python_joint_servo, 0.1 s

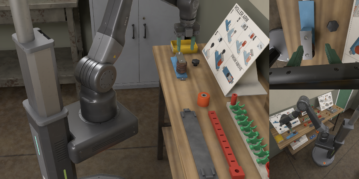R joints -14 39 81 0 60 -48, 582 61 123, 1 0 -100, 89 -46 1, 53. Torso joints 473. Base. Camera -466 -988 888, 48 67 -56, 81 -59 -2
arm.servo_j([-0.241, 0.680, 1.409, -0.003, 1.046, -0.845])
arm.gripper.move(0.053)
torso.move(0.473)
base.move(0.000, 0.000, 0.000)

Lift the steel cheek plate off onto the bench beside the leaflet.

arm.servo_j([-0.253, 0.668, 1.492, -0.002, 0.981, -0.769])
